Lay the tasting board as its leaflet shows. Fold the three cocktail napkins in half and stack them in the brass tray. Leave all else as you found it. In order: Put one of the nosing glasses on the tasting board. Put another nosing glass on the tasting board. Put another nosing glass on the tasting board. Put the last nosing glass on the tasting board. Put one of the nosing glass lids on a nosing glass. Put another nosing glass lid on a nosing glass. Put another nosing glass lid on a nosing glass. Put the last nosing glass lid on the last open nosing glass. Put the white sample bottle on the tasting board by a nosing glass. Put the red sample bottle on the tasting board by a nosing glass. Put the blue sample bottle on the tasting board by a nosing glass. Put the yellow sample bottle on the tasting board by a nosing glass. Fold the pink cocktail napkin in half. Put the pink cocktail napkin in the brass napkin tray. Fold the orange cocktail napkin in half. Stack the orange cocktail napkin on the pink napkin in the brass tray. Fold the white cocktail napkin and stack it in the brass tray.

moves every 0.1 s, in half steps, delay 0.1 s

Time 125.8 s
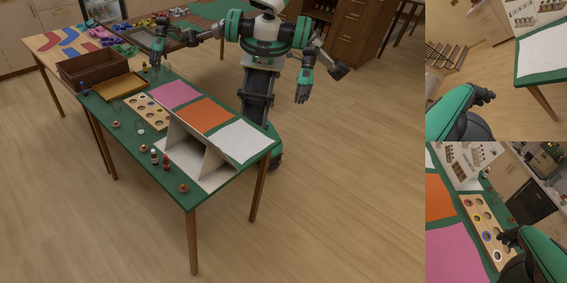C544 R430688619500600500472500404096t515488623i521606624m504606625r487607622l472604602e469688702 L615697549499600501528500596096t515512623i521394624m504394625r488393622l472396602e687692607

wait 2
Ri501500500r500489501l500498501
Ri502500500m501500500r500458494l502476507
Rm502500500r502436467l506446496
Rm502500500r503448447l507438468
Ri501500500r502475456l504462454
Rl502488462
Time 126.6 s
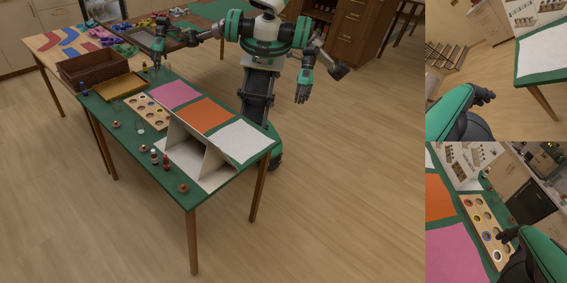C544 R430688619500600500472500404096t515488623i523606624m506606625r490540581l478542587e469688702 L615697549499600501528500596096t515512623i521394624m504394625r488393622l472396602e687692607

Rl500500484
Rr500501495l501500495
B502500500
B509499500
Rl500500499 B517497500
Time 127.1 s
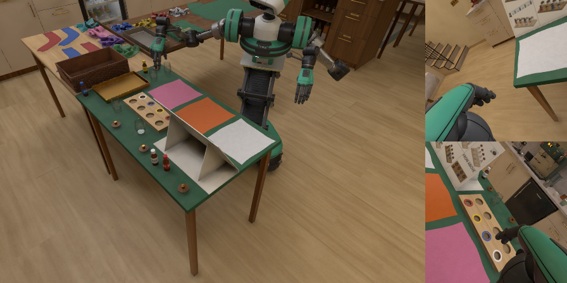C544 R430688618500600500472500404096t515488623i524605624m506606625r490540567l479539560e469688700 L615697548499600500528500596096t515512623i521394624m504394625r488393622l472396602e687692606

B526495500
B532494501
R497502496 B538493501
B540493501
B541493500
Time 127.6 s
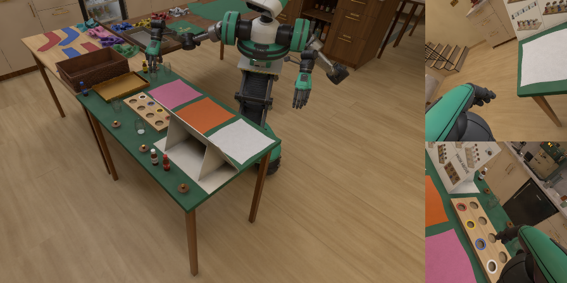C544 R423688602500600500473500404096t515488623i524605624m506606625r490540566l479539560e461688685 L607697533499600501528500596096t515512623i521394624m504394625r488393622l472396602e679692591

B539494501
B536494501
B530495500
B523496500
B514497500
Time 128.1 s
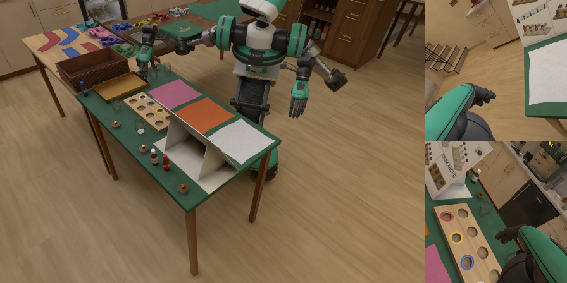C544 R416689587500600500473500404096t515488623i524605624m506606625r490540566l479539560e454688670 L600697518499600501528499596096t515512623i521394624m504394625r488393622l472396602e672692576

hold
hold
hold
hold
hold
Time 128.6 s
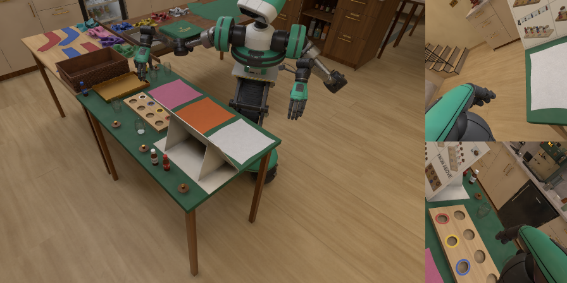C544 R415688586500600500473500404096t515488623i524605624m506606625r490540566l479539560e453688668 L599697517499600501528500596096t515512623i521394624m504394625r488393622l472396602e671692574

hold
hold
hold
R501500494t500504501i500493501m500496500
R499502484t500509501i500492501m500491500
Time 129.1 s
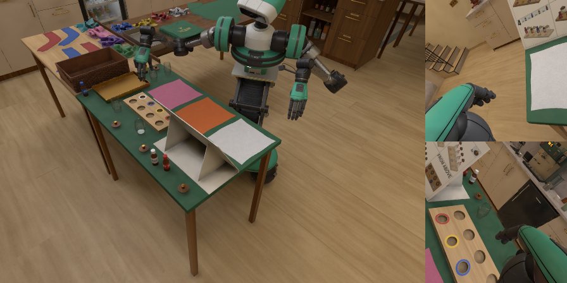C544 R415688586500600500473500404096t515488623i524605624m506606625r490540566l479539560e453688668 L599697516499600501528500596096t515512623i521394624m504394625r488393622l472396602e671692574

R497504470500502500500t500510501i500493501m500489500
R497506456i500496500m500495500
R496508438500504500500t500502500i500499500
R496510425500504500500t500509501i500495500m500496500r500501499l500500499
R496510412499504502500t500501500i500499500m500498500r500501500l501500500
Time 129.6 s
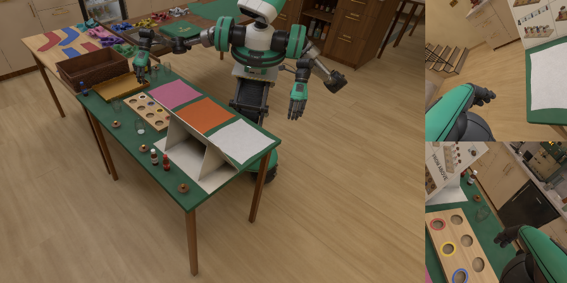C544 R414690573501600501471501404081t515499624i524595626m506596625r490540566l479539559e449680664 L599697516499600501528500596096t515512623i521394624m504394625r488393622l472396602e671692574

R497510405497504501500t500499500e471390477
R495508418497506501500l500500501e478340485
R491506436497506501500e494322475
R490506442497506501500e509352453
R496508425496504500500e513392422
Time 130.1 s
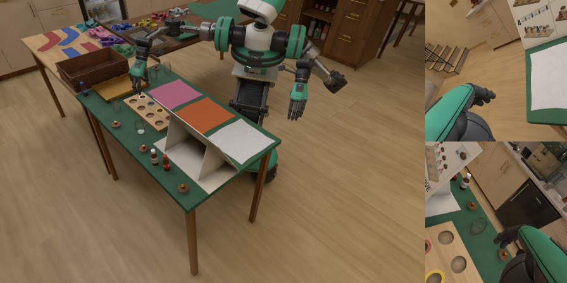C544 R413693556500600502467502406081t515499625i524595626m506595625r490541566l478539560e445642657 L599697516499600501528500596096t515512623i521394624m504394625r488393622l472396602e671692574

R494512411497506501500
R496514398497506501500
R497518396497504501500
R499526406497504501500
R499536420497504501500
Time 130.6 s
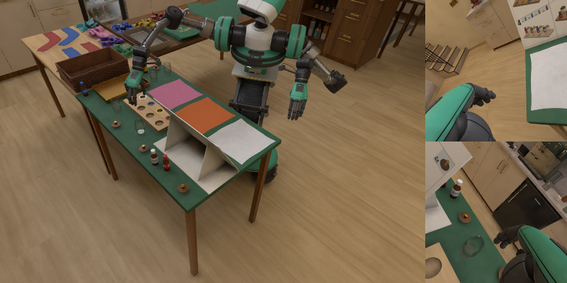C544 R411696533500600501463501407081t515499625i524595626m506595625r490541566l478539560e450633630 L599697516499600501528499596096t515512623i521394624m504394625r488393622l472396602e671692574

R499544437
R497544456
R498536472
R501524485
R501512494
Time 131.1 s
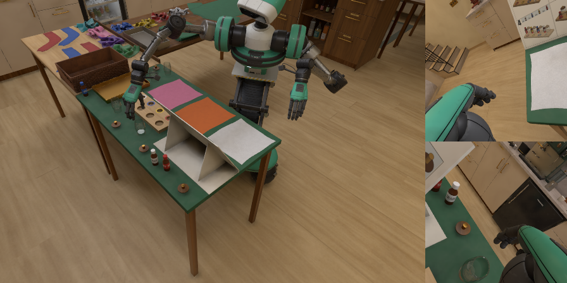C544 R411707520500600500461500408081t515499625i524595626m506595625r490541566l478539560e453639617 L599697516499600501528500596096t515512623i521394624m504394625r488393622l472396602e671692574

hold
hold
R500502500
R500506500
R500514500
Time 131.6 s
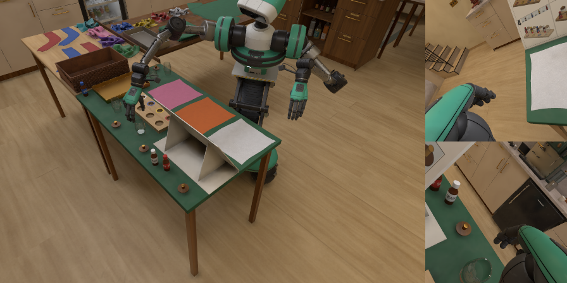C544 R411708520500600500461500408081t515499625i524595626m506595625r490541566l478539560e453639617 L599697516499600501528500596096t515512623i521394624m504394625r488393622l472396602e671692575

R500526500
R500538500
R502548501
R501554503
R499552502
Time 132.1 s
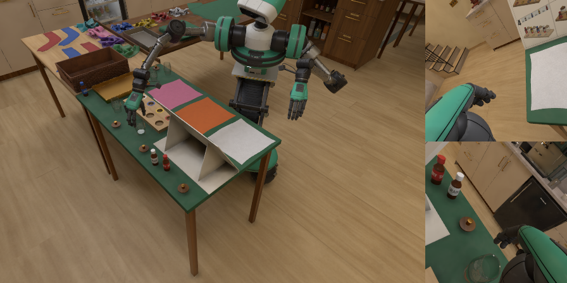C544 R411718520500600500461500408081t515499625i524595626m506595625r490541566l478539560e452643615 L599697516499600501528499596096t515512623i521394624m504394625r488393622l472396602e671692575

R499544502
R500532500
R502520501
R500508500
hold
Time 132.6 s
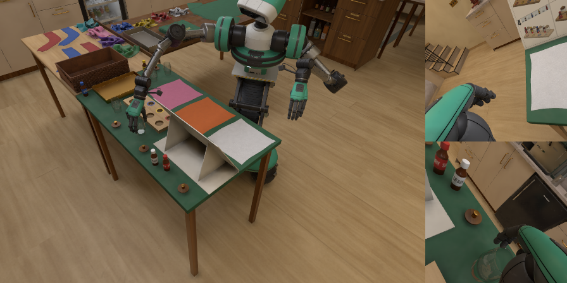C544 R411725520500600500461500408081t515499625i524595626m506595625r490541566l478539560e453647614 L599697516499600501528500596096t515512623i521394624m504394625r488393622l472396602e671692575

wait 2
Rt500504500i500496500m500495500
hold
Rt500504500i500496500m500495500
Rt500504500i500496500m500495500
Rt500504500i500496500m500495500
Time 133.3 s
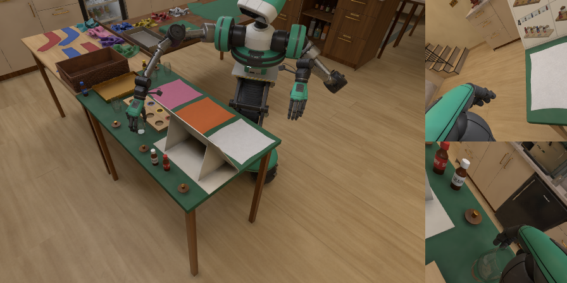C544 R411725520500600500461500408072t515503625i524590626m506589625r490541566l478539560e453647614 L599697516499600501528500596096t515512623i521394624m504394625r488393622l472396602e671692575

Rt500504500i500496500m500495500
Rt500504500i500496500m500495500
Rt500504500i500496500m500495500
Rt500504500i500496500m500495500
Rt500504500i500495500m500495500
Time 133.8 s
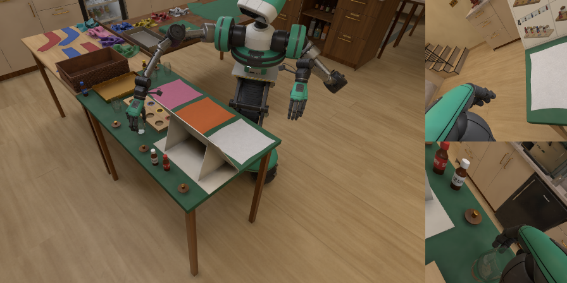C544 R411725520500600500461500408059t515509625i523584626m506581625r490541566l478539560e453647614 L599697516499600501528500596096t515512623i521394624m504394625r488393622l472396602e671692575

Rt500504500i500495500m500495500
Rt500504500i500495500m500495500
Rt500504500i500495500m501500500
Rt500504500i500495500
Rt500499500i500495500
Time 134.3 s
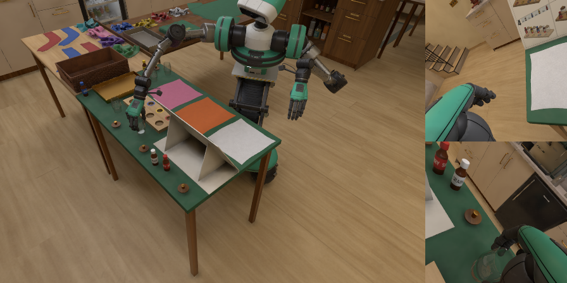C544 R411725520500600500461500408048t515514625i524577626m507578626r490541566l478539560e453647614 L599697516499600501528499596096t515512623i521394624m504394625r488393622l472396602e671692575

Rt500503499i500498499m500496499l501500499
Rt500509499i500496499m499494499r500500497l501500498
Rt501516498i499494499m499492498l501500497
Rr500500497
Rt501515498i499492499m500492498r500500497l501500497
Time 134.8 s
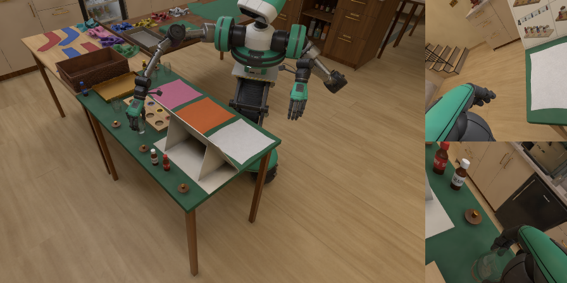C544 R411725520500600500461500408045t515516624i523576625m506577625r490541564l479539557e453647614 L599697516499600501528500596096t515512623i521394624m504394625r488393622l472396602e671692575

Rm500491498r500500497
Rr500500497l501500498
Rr500500497l500500498
hold
R502494501m500492498r500501497l500500498
R502484501
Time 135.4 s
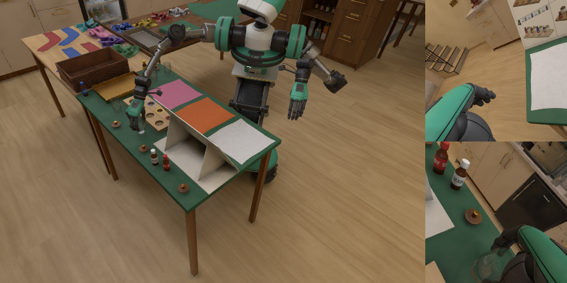C544 R411725520500600500461500408045t515515624i524575625m506576625r490540559l479539553e453647614 L599697516499600501528499596096t515512623i521394624m504394625r488393622l472396602e671692575

R500472500
R502462501r500501498l500501499
R504450502500502500500
R515450510
R533458520r499501499l500501499
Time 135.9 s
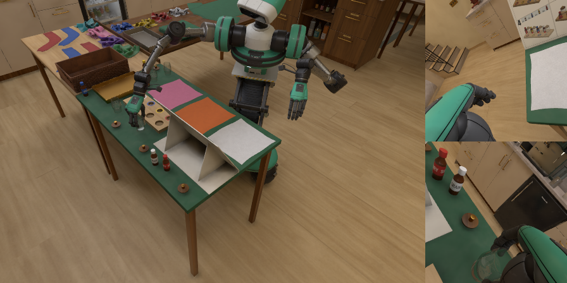C544 R412716520500600500461500408045t515515624i524575625m506576625r490542556l479540552e452641617 L599697516499600501528499596096t515512623i521394624m504394625r488393622l472396602e671692575

R547474531e500446538
R554486535
R556496536
R558498537501498498500
R554502535
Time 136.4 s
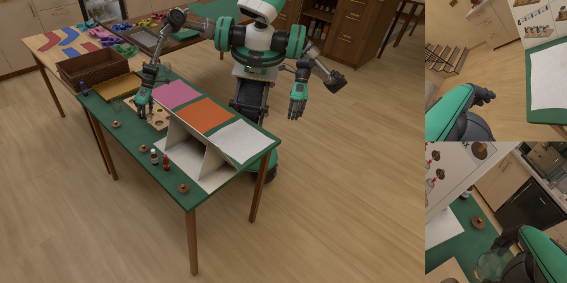C544 R425712529500600500461499408045t515515624i524575625m506576625r490542556l478541551e453629626 L599697516499600501528499596096t515512623i521394624m504394625r488393622l472396602e671692574

R551506531
R539514525
R525522517
R512524508
R504518502
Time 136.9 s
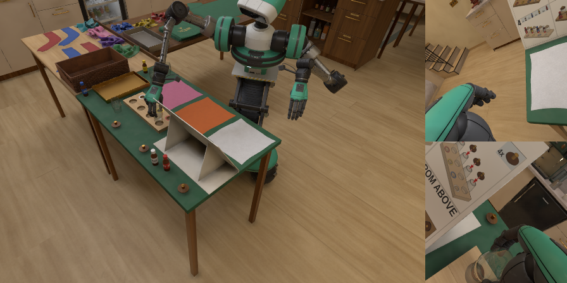C544 R433716535500600500461500408045t515515624i524575625m506576625r490542556l478541551e455623628 L599697516499600501528500596096t515512623i521394624m504394625r488393622l472396602e671692574

R502510501
hold
hold
R500498500
hold
R498500499
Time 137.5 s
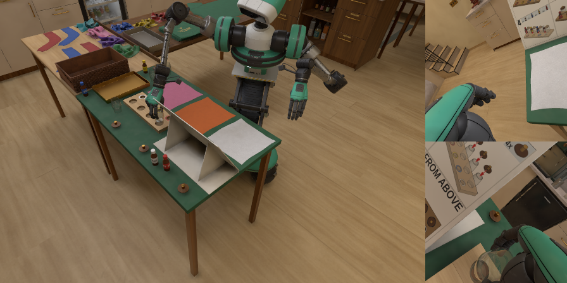C544 R433718535500600500461500408045t515515624i524575625m506576625r490542556l478541551e455623627 L599697516499600501528500596096t515512623i521394624m504394625r488393622l472396602e671692574

R497500501
R497502501
R497502501
R497504501
R498506499
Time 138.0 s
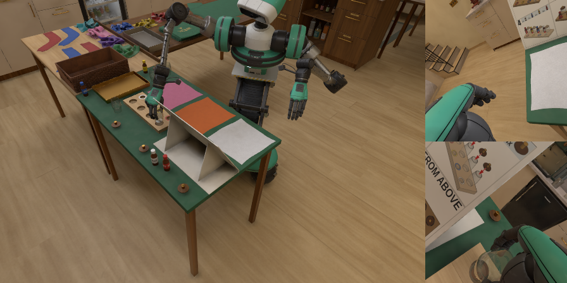C544 R433719535500600500461500408045t515515624i524575625m506576625r490542556l478541551e455624627 L599697516499600501528500596096t515512623i521394624m504394625r488393622l472396602e671692574

R500508500e505498489
R500508500
R502506501
R500506500e496506500
R499506502e494508504
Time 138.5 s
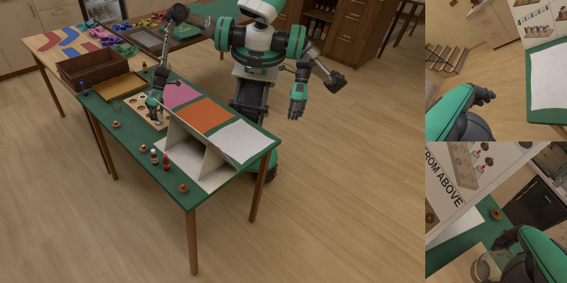C544 R433721535500600500461500408045t515515624i524575625m506576625r490542556l478541551e455624625 L599697516499600501528500596096t515512623i521394624m504394625r488393622l472396602e671692574

R499508502e491512505
R501510503t499515498m501492498r500501500l500501500e495510502
R502506501e496508498
R500506500
R500506500
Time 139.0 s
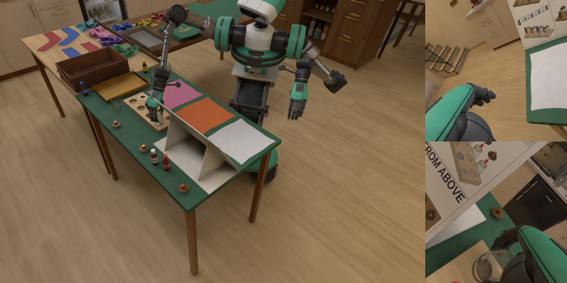C544 R433723535500600500461500408045t514515624i524575625m507576625r490543556l478542551e454626625 L599697516499600501528499596096t515512623i521394624m504394625r488393622l472396602e671692574

R500506500
Rt502515498
R500498500
hold
hold
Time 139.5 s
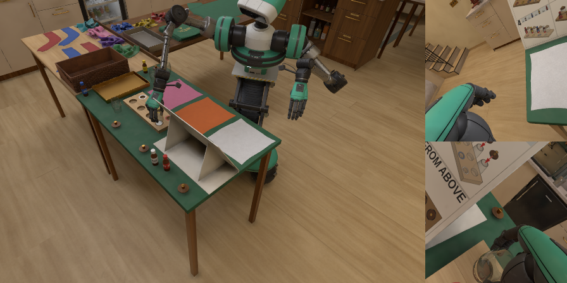C544 R433723535500600500461500408045t514515624i524575625m507576625r490543556l478542551e454627625 L599697516499600501528500596096t515512623i521394624m504394625r488393622l472396602e671692574

hold
hold
hold
R499500502t502509499i499496499m500495499
Rt500502500i500499500m500499500
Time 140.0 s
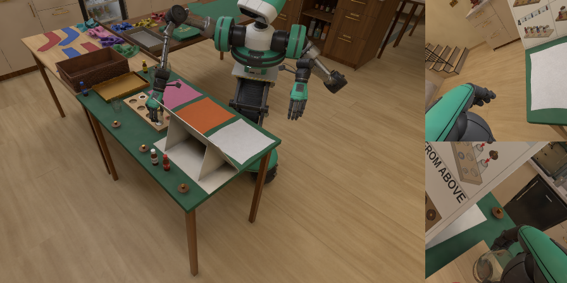C544 R433723535500600500461500408045t515515624i524575625m507576625r490543556l478542551e454627625 L599697516499600501528500596096t515512623i521394624m504394625r488393622l472396602e671692574

Rt500499500i500501500m500501500
R500500500t499499500i500501500m500502500
Rt500498500i500502500m500502500
Rt500497500i500503500m500502500
Rt500493500i500509500m500507500r500498502l501499502
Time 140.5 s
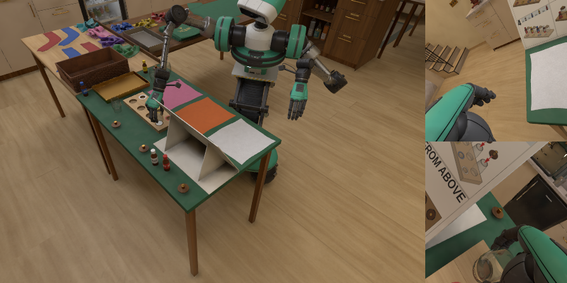C544 R433723535500600500461500408051t514512625i524578625m507579625r490543556l478542551e454627625 L599697516499600501528499596096t515512623i521394624m504394625r488393622l472396602e671692574

Rt500489500i500513500m500512500r500497504l501498503
Ri500512500m499511500r500498507l501498506
Rl500500504
Rr500500503l500500502
Rm500501500r500500502l500500502
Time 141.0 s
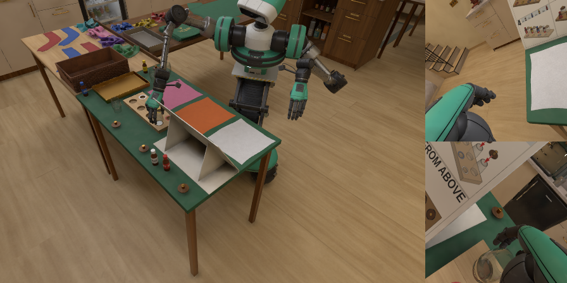C544 R433723535500600500461500408075t514501624i524592625m506592625r490541564l478540558e454627625 L599697516499600501528500596096t515512623i521394624m504394625r488393622l472396602e671692574

Rr500500502
Rr500500502
Rr500500502l501500501
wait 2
R500494500t501498500i500502500m500502500l500499501
R500484500
R500468500m500502500
R500454500
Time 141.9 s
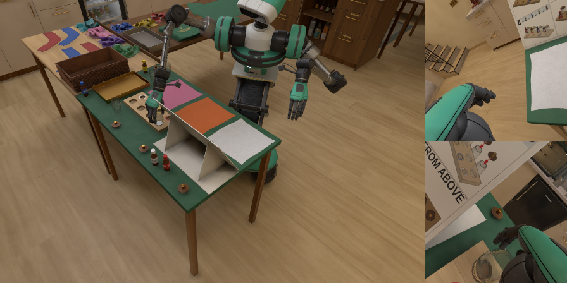C544 R432721535500600500461500408079t515500624i524593625m506593625r490540566l478539559e454626627 L599697516499600501528499596096t515512623i521394624m504394625r488393622l472396602e671692574

R500436500
R496424503
R476428513500502500500
R449444527500506500500
R426468538500510500500e487514540
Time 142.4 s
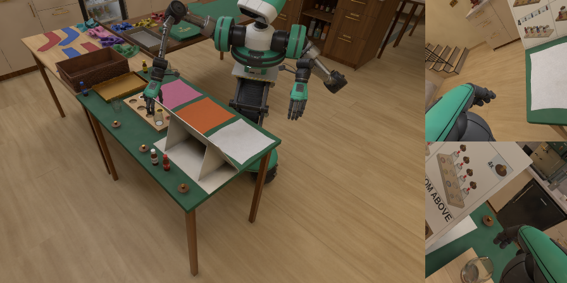C544 R428704537500600499459499409079t515499624i524594625m506594625r490540566l478539560e452625637 L599697516499600501528499596096t515512623i521394624m504394625r488393622l472396602e671692574

R414488545502512501500e486520533
R410498548502512501500e485526531
R410500550500512500500e485530531
R410500550500512500500
R410500548502512501500
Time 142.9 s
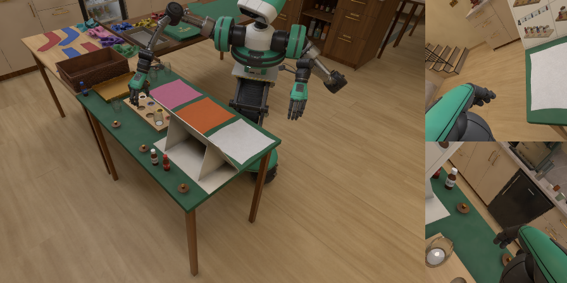C544 R408703548500600500451500413079t515499624i524594625m506594625r490540566l478539560e448632645 L599697516499600501528499596096t515512623i521394624m504394625r488393622l472396602e671692574

R410498548502512501500
R410500548500512500500
R410500550500512500500
R412500549501512503500
R418508545501510503500
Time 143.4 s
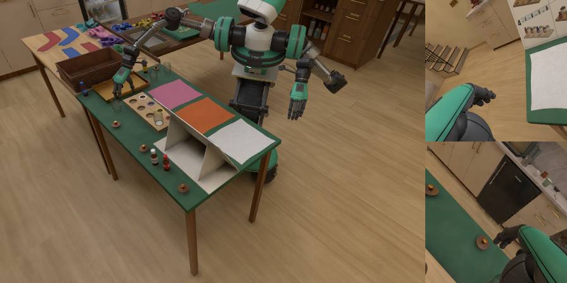C544 R383703561501600500442500419079t515499624i524594625m506594625r490540566l478539560e446639647 L599697516499600501528500596096t515512623i521394624m504394625r488393622l472396602e671692574

R428516539499508502500
R441524530
R456524523
R473520514
R485514508
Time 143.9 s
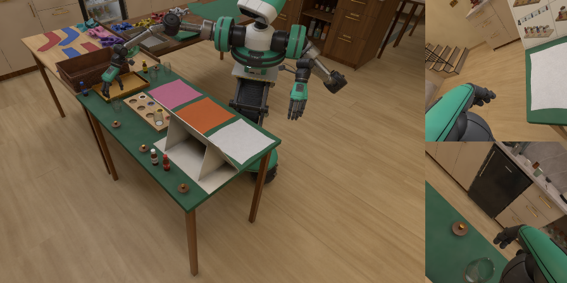C544 R369707567500600500439500421079t515499624i524594625m506594625r490540566l478539560e445645642 L599697516499600501528500596096t515512623i521394624m504394625r488393622l472396602e671692574

R494506504
hold
hold
R500504496
R501512494502502501500
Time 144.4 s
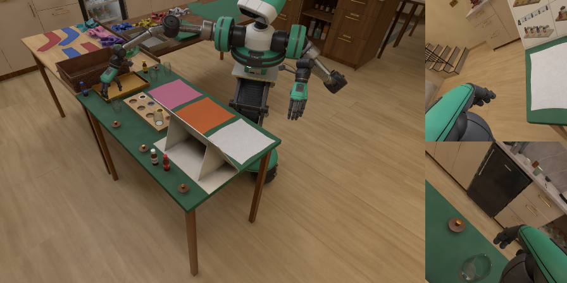C544 R368709568500600500439500421079t515499624i524594625m506594625r490540566l478539560e445646641 L599697516499600501528500596096t515512623i521394624m504394625r488393622l472396602e671692574

R502522492
R503534493
R503544495
R501550498
R500548500
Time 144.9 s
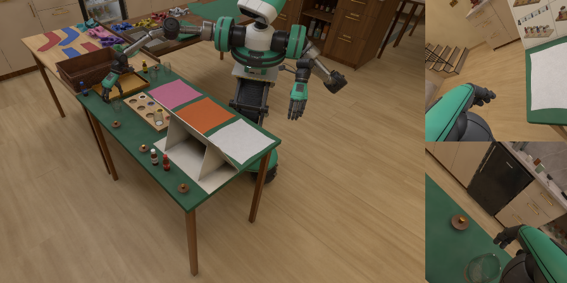C544 R369718566500600501438500421079t515499624i524594625m506594625r490540566l478539560e444649638 L599697516499600501528500596096t515512623i521394624m504394625r488393622l472396602e671692574

R499540502
R499528502
R500518500
R500508500
hold
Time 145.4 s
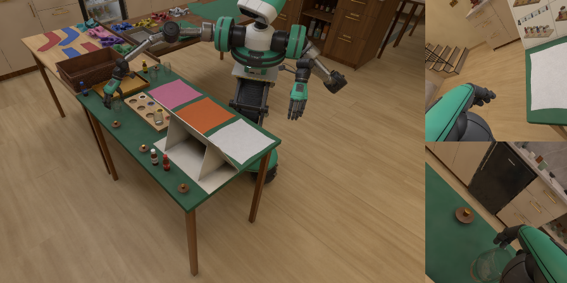C544 R368725566500600500438500421079t515499624i524594625m506594625r490540566l478539560e444652636 L599697516499600501528500596096t515512623i521394624m504394625r488393622l472396602e671692574

hold
Rt500502500i500497500m500497500
Rt500505500i500495500m500495500
hold
Rt500504500i500495500m500495500
Rt500504500i500495500m500495500
Rt500504500i500495500m500495500
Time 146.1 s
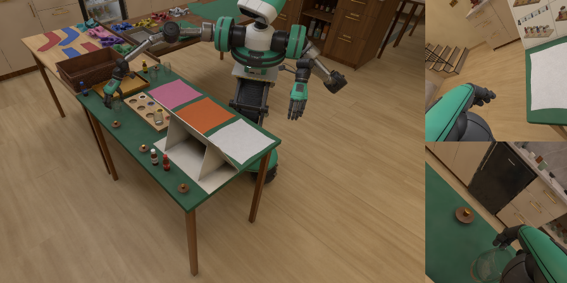C544 R368725566500600500438500421068t515504624i524588625m506588625r490540566l478539560e444652636 L599697516499600501528500596096t515512623i521394624m504394625r488393622l472396602e671692574

Rt500504500i500495500m500495500
Rt500504500i500495500m500495500
Rt500504500i500495500m500495500
Rt500504500i500495500m500495500
Rt500504500i500495500m500495500
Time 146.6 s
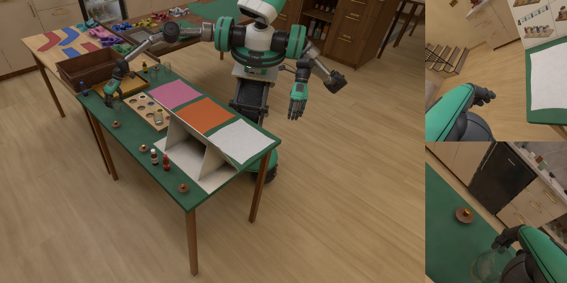C544 R368725566500600500438500421053t515511624i524579625m506579625r490540566l478539560e444652636 L599697516499600501528500596096t515512623i521394624m504394625r488393622l472396602e671692574

Rt500504500i500495500m500495500
Rt500504500i500495500m500495500
Rt500501500i500499500m500499500
Rt500506499i499498499m500498499r500500499l500500499
Rt500512498i499495499m500495498r500500497l501500497
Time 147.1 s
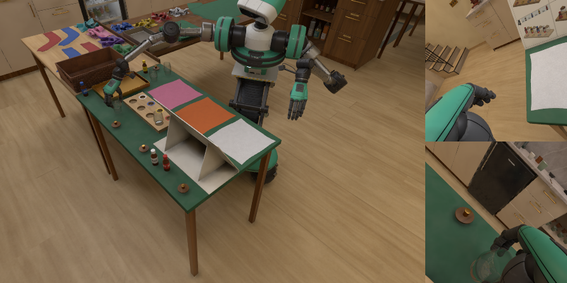C544 R368725566500600500438500421048t515513624i524576625m506576626r490540566l478539559e444652636 L599697516499600501528500596096t515512623i521394624m504394625r488393622l472396602e671692574

Rt501515498i499493499m500493498
Rr500500497l501501497
Rt501514498i499491499m500492498r500500497l501501497
hold
Rr500500497l500500498
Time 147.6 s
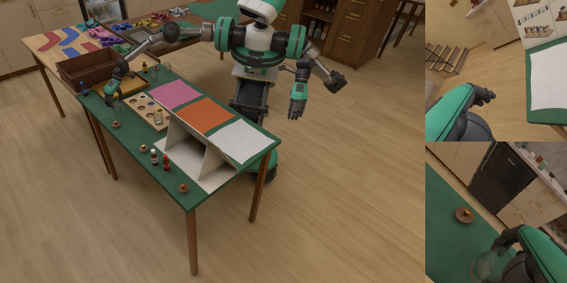C544 R368725566500600500438500421045t515515624i524575625m506575625r490540561l479540555e444652636 L599697516499600501528500596096t515512623i521394624m504394625r488393622l472396602e671692574

Rr500501497l500500498
R500494500
R500488500
R500476500t501515498r500501498l500501498
R502466501
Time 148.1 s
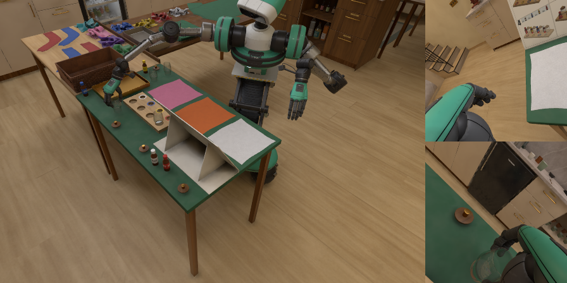C544 R368723566500600500438500421045t515515624i524575625m506575625r490541558l479540552e444651637 L599697516499600501528499596096t515512623i521394624m504394625r488393622l472396602e671692574

R503452499
R508444497499498497500r500501499l500501499
R528450489499496497500e505468522
R550464484
R564478478500494500500
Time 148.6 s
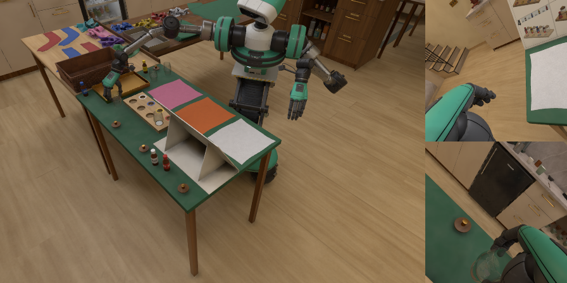C544 R373712565500600500440500420045t515515624i524575625m506575625r490543556l478541551e445644642 L599697516499600501528500596096t515512623i521394624m504394625r488393622l472396602e671692575

R570492478500494500500
R571498477500494500500
R572498475500494500500
R571498477501492498500e507472508
R571498477501492498500e509470504
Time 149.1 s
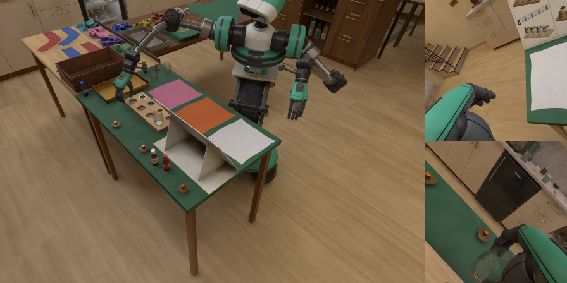C544 R393711559500600500445500417045t515515624i524575625m506575625r490543556l478541551e446638649 L599697516499600501528499596096t515512623i521394624m504394625r488393622l472396602e671692575

R571498477501494498500
R572498475498494499500
R571498477500494500500
R570498478500494500500
R563504479501494498500
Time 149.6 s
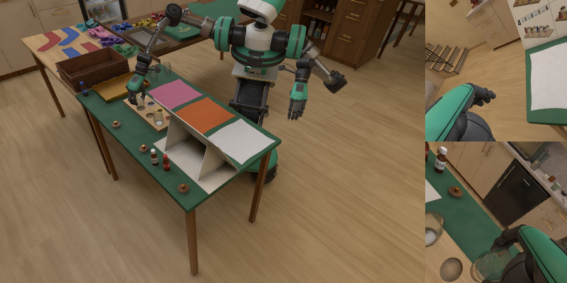C544 R409711553500600500448500414045t515515624i524575625m506575625r490543556l478541551e448631648 L599697516499600501528500596096t515512623i521394624m504394625r488393622l472396602e671692574

R555512482501494498500e510478480
R537522489
R519528493
R505526498
R500516500
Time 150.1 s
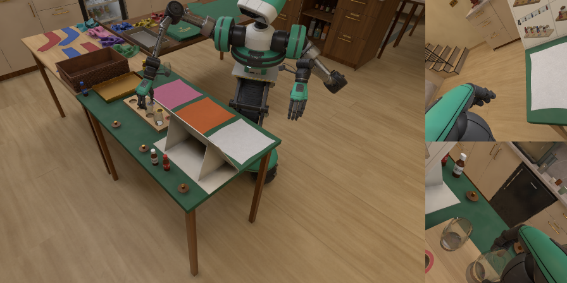C544 R417716551500600501450501413045t515515624i524575625m506575625r490543556l478541551e450628643 L599697516499600501528499596096t515512623i521394624m504394625r488393622l472396602e671692574

hold
hold
hold
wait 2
R502500501
R501502503
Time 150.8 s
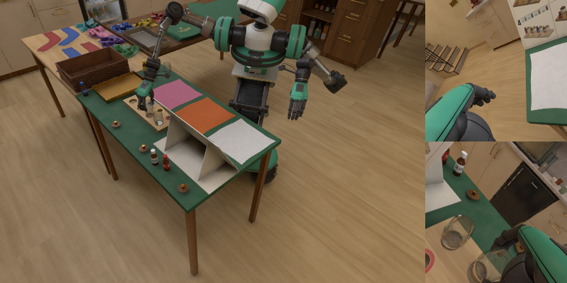C544 R417717551501600500450501413045t515515624i524575625m506575625r490543556l478541551e449628643 L599697516499600501528499596096t515512623i521394624m504394625r488393622l472396602e671692574

R501504503
R499504502
R500506500
R500508500
R500508500
